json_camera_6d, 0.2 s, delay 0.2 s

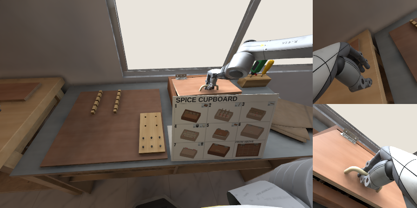R 295 -93 700, -1 66 76, -9 -75 65, 0, tips 19 49 131, 27 55 136, 5 45 130, -11 48 129. L -633 35 468, 0 70 72, 31 68 -66, 24, tips 15 -30 134, 26 -70 135, 6 -70 136, -11 -44 71. Base. Head -13 46. Camera 584, 0 -69 -72
{"right": {"position": [0.295, -0.093, 0.700], "rotation": [-0.996, 0.058, -0.064, -0.086, -0.753, 0.652], "gripper": 0.000, "thumb": [0.019, 0.049, 0.131], "index": [0.027, 0.055, 0.136], "middle": [0.005, 0.045, 0.130], "ring": [-0.011, 0.048, 0.129]}, "left": {"position": [-0.633, 0.035, 0.468], "rotation": [0.952, -0.219, 0.216, 0.307, 0.684, -0.661], "gripper": 0.024, "thumb": [0.015, -0.030, 0.134], "index": [0.026, -0.070, 0.135], "middle": [0.006, -0.070, 0.136], "ring": [-0.011, -0.044, 0.071]}, "base": [0.000, 0.000, 0.000], "head": [-0.228, 0.802]}

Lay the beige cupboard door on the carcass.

{"right": {"position": [0.296, -0.073, 0.710], "rotation": [-0.996, 0.069, -0.065, -0.095, -0.717, 0.691], "gripper": 0.000, "thumb": [0.015, 0.058, 0.129], "index": [0.020, 0.033, 0.126], "middle": [0.006, 0.049, 0.133], "ring": [-0.011, 0.048, 0.130]}, "left": {"position": [-0.633, 0.035, 0.468], "rotation": [0.952, -0.219, 0.215, 0.307, 0.684, -0.661], "gripper": 0.024, "thumb": [0.015, -0.030, 0.134], "index": [0.026, -0.070, 0.136], "middle": [0.006, -0.070, 0.136], "ring": [-0.011, -0.044, 0.071]}, "base": [0.000, 0.000, 0.000], "head": [-0.227, 0.802]}
